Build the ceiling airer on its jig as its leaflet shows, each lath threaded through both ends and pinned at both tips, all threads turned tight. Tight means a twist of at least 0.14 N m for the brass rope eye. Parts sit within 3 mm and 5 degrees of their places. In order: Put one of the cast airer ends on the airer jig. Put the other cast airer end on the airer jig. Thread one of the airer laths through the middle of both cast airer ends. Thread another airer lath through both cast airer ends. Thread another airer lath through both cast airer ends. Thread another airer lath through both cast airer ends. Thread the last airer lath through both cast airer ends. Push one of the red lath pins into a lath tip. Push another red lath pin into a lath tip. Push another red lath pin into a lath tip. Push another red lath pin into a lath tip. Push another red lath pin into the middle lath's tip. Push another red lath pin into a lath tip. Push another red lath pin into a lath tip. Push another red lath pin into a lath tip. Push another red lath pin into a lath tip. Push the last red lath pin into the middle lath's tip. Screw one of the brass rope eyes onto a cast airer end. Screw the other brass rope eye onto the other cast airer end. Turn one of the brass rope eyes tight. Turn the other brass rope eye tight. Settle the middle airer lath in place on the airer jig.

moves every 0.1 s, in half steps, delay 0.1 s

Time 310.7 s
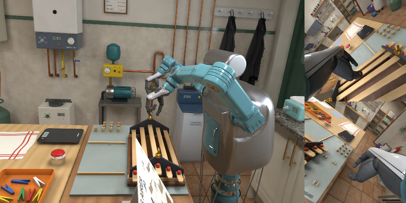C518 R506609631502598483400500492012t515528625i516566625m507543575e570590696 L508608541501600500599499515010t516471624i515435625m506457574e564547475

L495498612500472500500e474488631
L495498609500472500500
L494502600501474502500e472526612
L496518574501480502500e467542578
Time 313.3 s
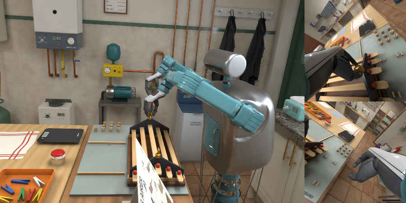C518 R506610631502598483400500492012t515528625i516566625m507543575e570590696 L505622573500600500588500547010t516471624i515435625m506457574e545563514

Li501505500
Lt500496500i501506500
Lt500496500i500506500
Lt500496500i500506500
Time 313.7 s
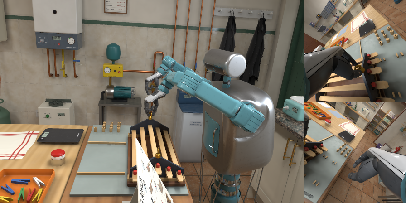C518 R506610631502598483400500492012t515528625i516566625m507543575e570590696 L505622573500600500588500547002t515467624i516442626m506457574e545563514

Lt500496500i501506500
Lt500496500i501505499
L500502500500504500500t500496500i500502499
L500502500500522500500t500496500e491514474
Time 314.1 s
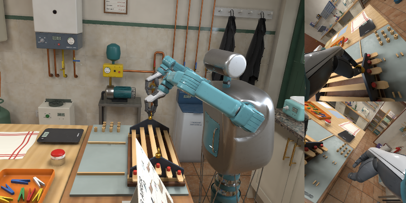C518 R506610631502598483400500492012t515528625i516566625m507543575e570590696 L505622573500600500589500547000t515462624i517447626m506457574e545563514

L502500499500542500500t500495498i501507498e480536450
L500500497500554500500t500495498i501509497m500500499
L498502497500556500500i502510497m500500498
L499502498500554500500t499494498
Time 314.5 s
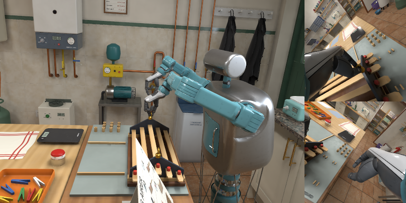C518 R506610631502598483400500492012t515528625i516566625m507543575e570590696 L505622572500600500598500518000t516461624i517448625m506457574e542567506

L499500498500554500500t498492497m500500498
L499502498500554500500i501509497m500500498
L499502498502556499500t497490497i502511496
L500502500502556499500t498489497i502512496m500500498
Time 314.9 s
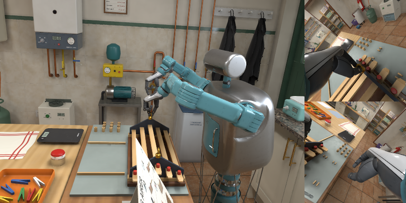C518 R506610631502598482400500492012t515528625i516566625m507543575e570590696 L505622572499600500598501479000t519462624i516448626m506457571e542571495

L498502501500554500500t497488496i502513495
L498502501500548500500t496487495i502515494
L500502500500542500500
L500500500500536500500t494486495i503516494m500500499
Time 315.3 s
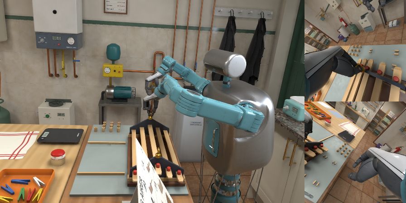C518 R506610631502598482400500492012t515528625i516566625m507543575e570590696 L505622572500600500584500445000t522460624i516448626m506457570e541576487

L501500502500532500500t494486495i504517493
L501500502500530500500t494485494i503519492
L501500502500528500500t494484493i504520491m500500499
L501500502500518500500t493486494i503517493
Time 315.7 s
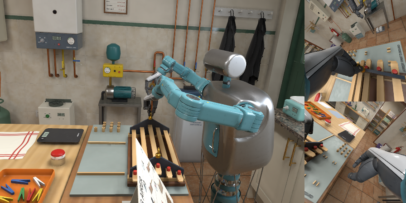C518 R506610631502598483400500492012t515528625i516566625m507543575e570590696 L504622572499600500569500428000t524459624i517448626m506457569e541579485

Lt492491497i502512496
Lt491495499i501507498m500500501
hold
hold
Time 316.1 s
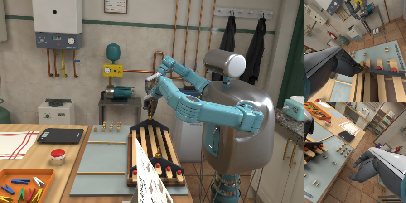C518 R506610631502598483400500492012t515528625i516566625m507543575e570590696 L504622572499600500565500424000t525461624i517447626m506457569e541581484

L503502500
Li502509497m500500502
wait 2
L503502500500516500500e500502497
L503502500500530500500
L503502500500524500500
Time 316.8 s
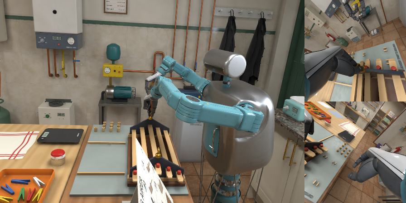C518 R506610631502598483400500492012t515528625i516566625m507543575e570590696 L504622572500600500560500420000t525460624i517447626m506457571e541581484

hold
hold
hold
hold
L504502502500464500500t493496499i501508498
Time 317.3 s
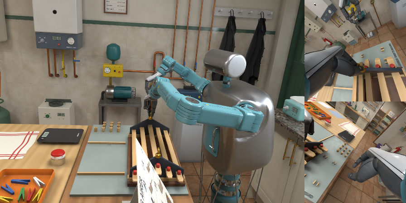C518 R506610631502598483400500492012t515528625i516566625m507543575e570590696 L504622572499600500554501416000t525460624i516447626m506457571e541582483

L503502500500430500500t492502499i500500499m500500502
L503500500500444500500t491509500i498489501m500500503
L501498502t492510500i499488500m500500503
L502480499t492510500i498486499
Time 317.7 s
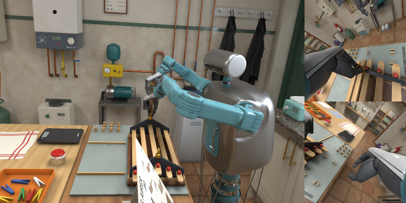C518 R506610631502598482400500492012t515528625i516566625m507543575e570590696 L505622572500600500579500438000t520464624i516444627m506457573e542577486

L500458497500498500500t494507500i499492497
L503442485500494500500t496505500i500497499
L510442470500488500500t500501500e520462480
L518458441500476500500t502498500
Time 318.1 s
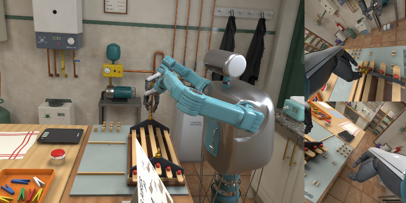C518 R506610631502598482400500492012t515528625i516566625m507543575e570590696 L505613570500600500581500441013t513474624i515434625m506457574e543574485

L527478419500468500500i500501500
L530490404499464498500
L530494401499462498500
L530494401499460498500e547482436
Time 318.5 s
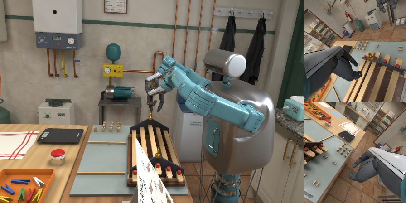C518 R506610631502598482400500492012t515528625i516566625m507543575e570590696 L511608553500600501592500461011t515471624i515435625m506457574e549568474

L533492402499460498500
L532492400499460498500
L532494403499462498500
L526494415499466498500
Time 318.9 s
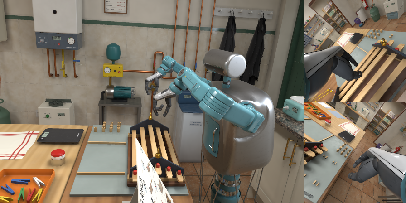C518 R506609631502598482400500492012t515528625i516566625m507543575e570590696 L518607533500600501599500489010t515471624i515435625m506457574e560566460

L521494431497472500500
L515498453497482500500
L508500474499490498500
L503500490
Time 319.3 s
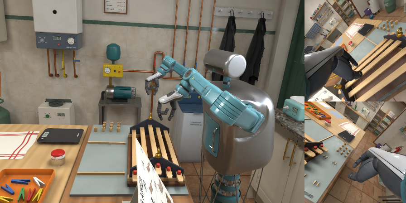C518 R506609631502598482400500492012t515528625i516566625m507543575e570590696 L522606520500600500600500506010t515471624i515435625m506457574e568567451

hold
L500500500
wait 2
L495510486t500503500i500498500e508504491
L488524471e514516482
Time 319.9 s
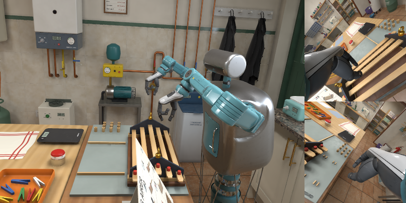C518 R506610631502598483400500492012t515528625i516566625m507543575e570590696 L522606519500600500600500507010t515471624i515435625m506457574e569567451

L479542453t500502500e523532467
L471556439500498500500
L467562430
L469562430
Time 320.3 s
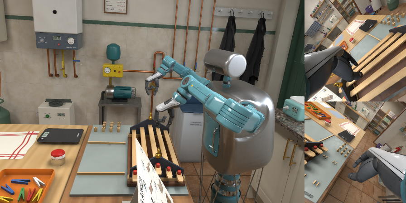C518 R506610631502598483400500492012t515528625i516566625m507543575e570590696 L518614510500600500600500507014t515474624i515433625m506457574e573573445

L475552441
L480538455
L485524471
L492516483
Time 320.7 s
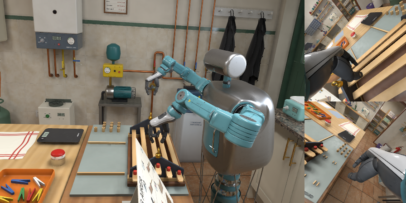C518 R506609631502598483400500492012t515528625i516566625m507543575e570590696 L512625498500600500600500508014t515474624i515433625m506457574e579582439

hold
hold
hold
hold
L500500500
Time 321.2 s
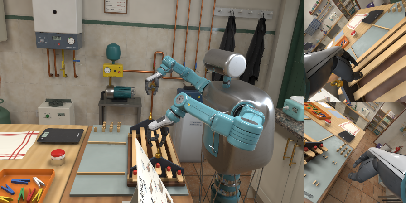C518 R506610631502598483400500492012t515528625i516566625m507543575e570590696 L511627495500600500600500508014t515474624i515433625m506457574e580583438

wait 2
L500518500
L501538502
L501546502
L498542501
